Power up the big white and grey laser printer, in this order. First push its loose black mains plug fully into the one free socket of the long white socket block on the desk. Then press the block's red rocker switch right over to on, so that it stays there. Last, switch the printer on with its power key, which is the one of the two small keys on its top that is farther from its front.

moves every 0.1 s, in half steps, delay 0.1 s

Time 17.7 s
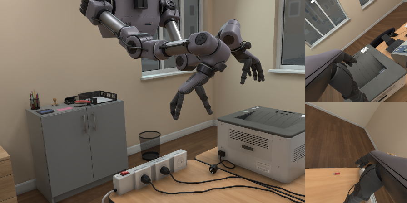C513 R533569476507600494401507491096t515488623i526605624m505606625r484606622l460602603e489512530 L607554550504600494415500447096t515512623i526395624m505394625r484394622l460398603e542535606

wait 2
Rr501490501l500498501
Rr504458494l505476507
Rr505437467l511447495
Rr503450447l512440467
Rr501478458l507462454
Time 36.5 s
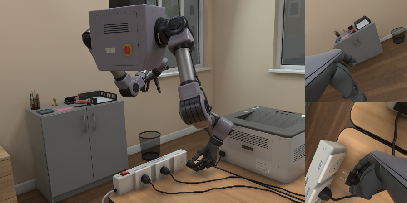C513 R540648544417540462523588542025t512524624i522566626m505562626r488543556l472541551e536570489 L495590711505600506579500439096t515512623i526395624m505394625r484394622l460398603e464571630

R496502495497504497500
R493504498496506495500
R486506502493510495500
R484506503491512492500
R481506506488514492500
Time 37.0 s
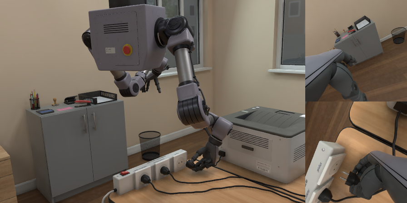C513 R540648544417541463526588539025t512524624i522566626m505562626r488543556l472541551e533570490 L495590711505600506579500439096t515512623i526395624m505394625r484394622l460398603e464571630

R481506506489514494500
R483508504489514494500
R483506504492512494500
R481504503
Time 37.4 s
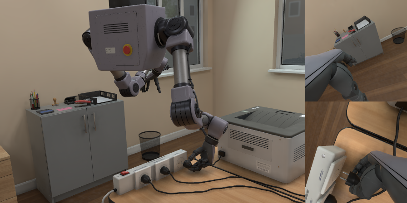C513 R537649547416542466533590530025t512524624i522566626m505562626r488543556l472541551e527573494 L495590711505600506579500439096t515512623i526395624m505394625r484394622l460398603e464571630

R483502502
R486502502499504498500
R487502503
R487502503
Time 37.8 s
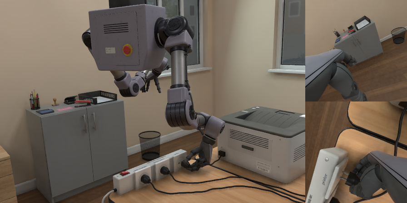C513 R535650549416543467535590527025t512524624i522566626m505562626r488543556l472541551e523574497 L495590711505600506579500439096t515512623i526395624m505394625r484394622l460398603e464571630

R489500502
R492500499
hold
hold
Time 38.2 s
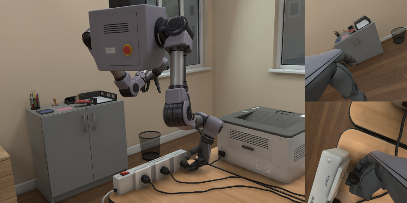C513 R534650550416543467535590526025t512524624i522566626m505562626r488543556l472541551e521575498 L495590711505600506579500439096t515512623i526395624m505394625r484394622l460398603e464571630

R491498502499506498500t507539484i498477492m500479490
R487496506497508497500t509548477i498472489m500474487
R482496510496508495500t509549475i498471488m500474486
R479496516498510494500t510550475m500473486
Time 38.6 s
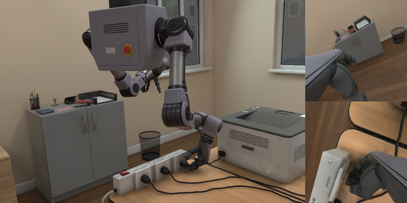C513 R534650550416544467537590524024t511525624i522566626m505562626r488543556l472541551e520575499 L496590711505600506579500439096t515512623i526395624m505394625r484394622l460398603e464571630

R476496518498510494500m500473485
R478494517496510495500i498470488m500472485
R476494521496512495500t511550474
R473492524498512494500
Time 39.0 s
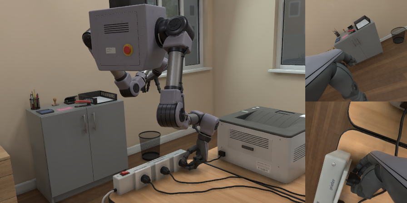C513 R532649552417546468542589518024t509526624i522567626m505563627r488543556l472541551e515576502 L496590710505600506579500439096t515512623i526395624m505394625r484394622l460398603e465571630

R471492525499512496500i497468487m500469484
R471494525502512499500
R471494525503512500500
R471494525t515547475i497466486m500466482
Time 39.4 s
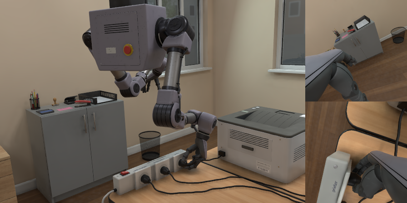C513 R532649553418548468546588513023t505529623i522568627m505566628r488543556l472541551e511577505 L496590710505600506579500439096t515512623i526395624m505394625r484394622l460398603e465571630

hold
hold
hold
R482500513512502508500t515546477i497469488m500468484
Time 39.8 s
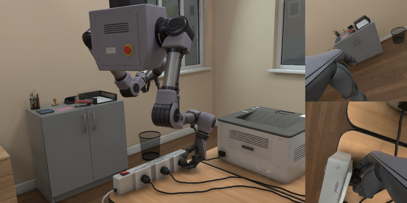C513 R531649553418548468547588512023t505529623i522569627m505566628r488543556l472541551e510577506 L496590710505600506579500439096t515512623i526395624m505394625r484394622l460398603e465571630

R490506504519494515500t513535486i498475491m500475488r500499502l500499501
R493506498520494514500t510511498i499493497m500494495r500499505l500499504
R498504494516496512500t507493500i501506498m500509497r500497507l501497506
R498502494511498506500t507491500i501508498m500512498r500498507l500498506
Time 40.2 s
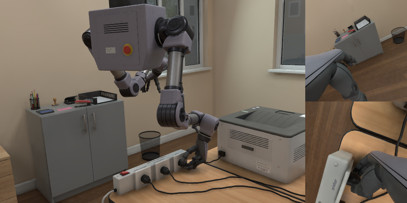C513 R531649553416544468538590523028t510526624i523570626m505566625r488541561l472539554e517576501 L495590711505600506579500439096t515512623i526395624m505394625r484394622l460398603e464571631

R502500496507498505500t506491500i501507499m500512499r500499505l500499506
R508494501r500500503l500499506
R517486504t500499500i500501500m500508501l500499505
R525470505505500496500i500499500m500507501
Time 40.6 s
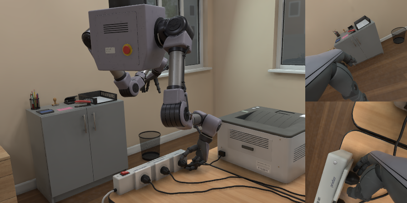C513 R533648553416543468536590526043t516517624i523576625m505575624r489540566l473538561e519576500 L495590711505600506579500439096t515512623i526395624m505394625r484394622l460398603e464571630

R528454499509500492500m500501501
R527438492515500484500m500498500
R524430487517500480500m500497500l500500499
R516438488517500483500m500497500l500500498
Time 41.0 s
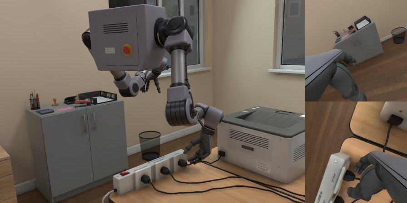C513 R538639552419552471543585532043t515518624i523575625m505577625r489540566l473537563e523572493 L495590711505600506579500439096t515512623i526395624m505394625r484394622l460398603e464571631

R508456493514500488500l500500497
R502476499
R502490499503500497500
hold
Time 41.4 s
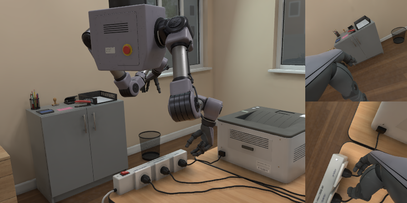C513 R539631551424560475549579537042t515518624i523575625m505575625r489540566l473537560e526565483 L495590711505600506579500439096t515512623i526395624m505394625r484394622l460398603e464571630

hold
hold
Rt515508501i501511501m500505501r500500501
Rt540526494i503535495m500521503r500499516l500500506
Rt551547478i505553483m500554495r499525547l499507527
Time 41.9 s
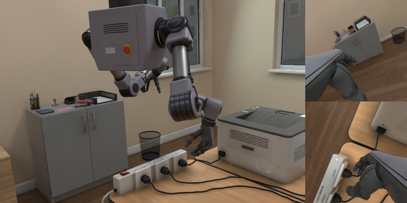C513 R539631551424560475549578538043t524522625i524582626m505578626r489540567l473537560e526564483 L495590711505600506579500439096t515512623i526395624m505394625r484394622l460398603e464571630

Rt536562461i505549476m500559486r494576547l492543543
Rt500562456i503528482m500546480r492597517l484578523
Rt487540472r492579483l484575496
Rt489516489i501506494m500510491r497528486l492536487
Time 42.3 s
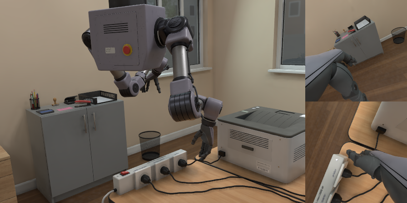C513 R539631551424560475549579538031t568593580i529637603m505643612r482623614l461596603e526564483 L495590711505600506579500439096t515512623i526395624m505394625r484394622l460398603e464571630

Rt494501501i499494506m500499501r499506495l498508494
Rt496487509i496464523m500462517r502480512l501494505
Rt488473512i492429527m500414505r506431511l508462513
Rt478460508i492421514m500408468r508407478l515429494
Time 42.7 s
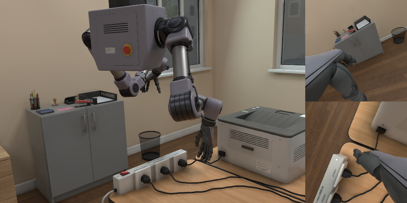C513 R539631551424560475549578538010t556594582i527617618m505623622r482626612l458612594e526564483 L495590711505600506579500439096t515512623i526395624m505394625r484394622l460398603e464571630

Rt469457498i495448501m500441450r505428453l513433466
Rt476470494m500481463r502471454l507463457
hold
Rt494497495m500499496r500500492
